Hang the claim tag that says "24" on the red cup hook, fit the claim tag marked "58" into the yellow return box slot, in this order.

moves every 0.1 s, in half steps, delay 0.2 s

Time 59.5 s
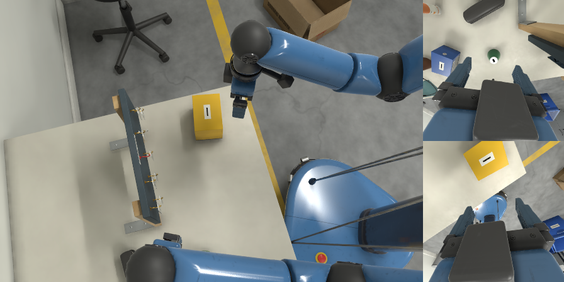C572 R518701346500600500518500598094e594666340 L478701247500600500518500598094e556656238

hold
R513500505501500502500 L505498513500500506500
R534502514500500504500 L516496532502500514500
R557502522501500508500 L529492553503500523500
R572502527502500510500 L535488568506500530500
R578504531502500510500 L537488573507500532500
R578504531502500510500 L537490573505500533500
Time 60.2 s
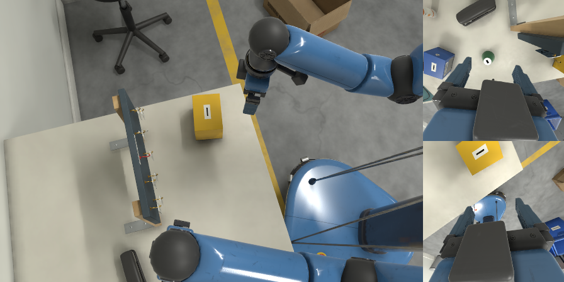C572 R527701349496600501518500598094e602668341 L482700255487599502518500598094e564660239

R575506529502500510500 L534490572505500533500
R573506530502500510500 L534490572507500532500
R567504526501500508500 L534490572507500532500
R559504521502500506500 L537488573505500533500
R538502514502500504500 L537486573505502533500
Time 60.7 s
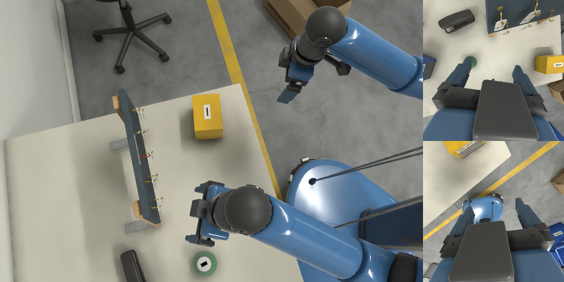C572 R548702357485599502518500598094e627672338 L492696275457590507517500599094e585669241

R516500506 L537486573507502532500
L532488567506500530500
L526492556504500526500
L517494536504502516500
L508496514502502506500
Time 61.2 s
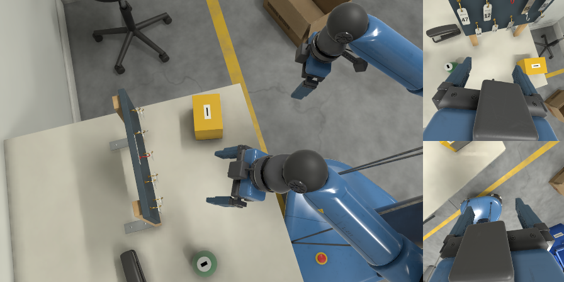C572 R555703360483598503517500598094e637671335 L503693295432573512517500599094e600671238

L501498502501500502500
hold
R500500500
B501497503
B504489510
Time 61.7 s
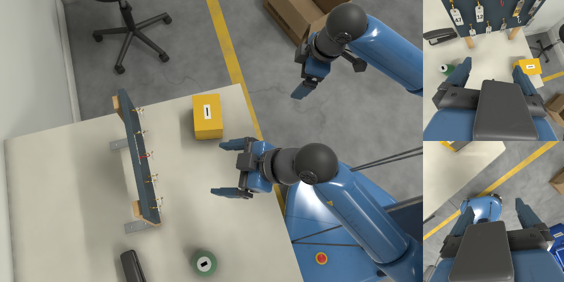C572 R555703360483599503517500598094e637671335 L504692298429569513518500598094e602671237

B508478519
B513468528
B517459537
B520451544
R498502505500500500500 B522446549
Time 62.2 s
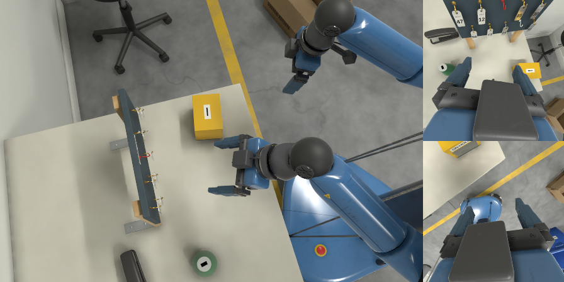C572 R548702364483598502510500599094e632671344 L501692299428569508511499599094e603671244

B524443552
R499500498 B525441553
B525442553
B523445551
B521449547
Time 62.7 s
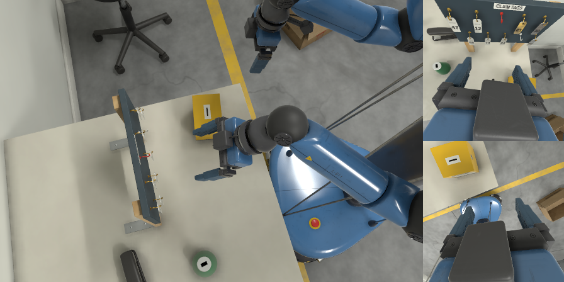C572 R524703379483598499491500600094e612671373 L491692306428569494491500600094e602671270

B519454541
B515462534
B511472526
B507483516
B503493507
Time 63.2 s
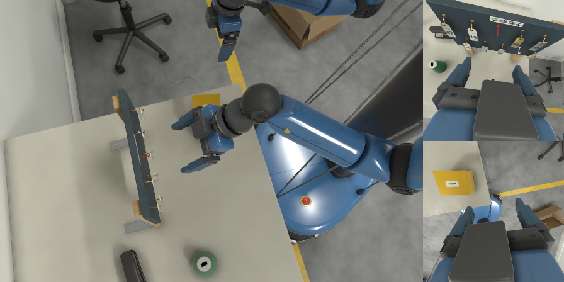C572 R503703387483599496475500597094e589671396 L482692310430569483476500597094e597671292

hold
hold
hold
hold
hold
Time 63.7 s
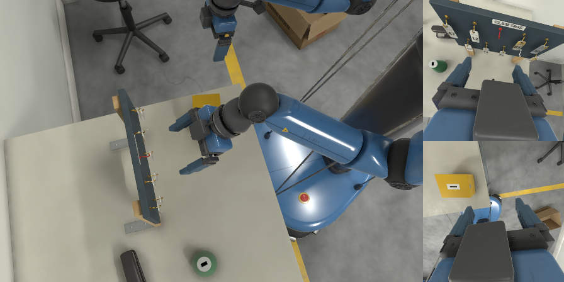C572 R501703386483598496473500596094e585671399 L481692308430569481474500596094e596671296

hold
hold
hold
L496508500498500510494
L486516504494500518484
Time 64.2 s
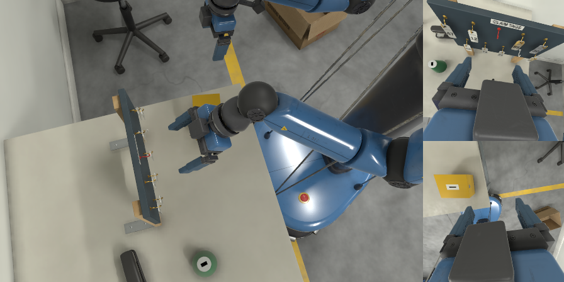C572 R500703387483598495473500596094e585671399 L481692309430569481474500597094e596671296

L480524504493500525500
L476528504493500529476
L478530505491500530500
L480528504491500530491
L478528505491500532500
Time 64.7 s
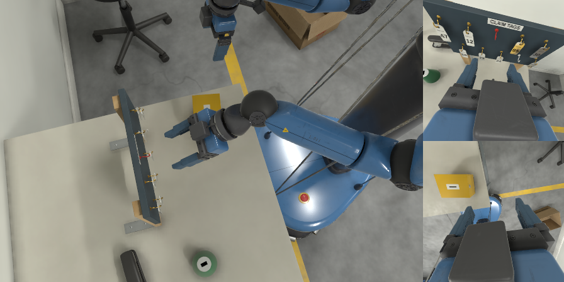C572 R500703387483598496473500596094e585671399 L476698310418553478473500596067e599672295

L478528505491500532490
L479528507491502530500
L479528507491502530490
L481528506491500532500
L483528505493500529495
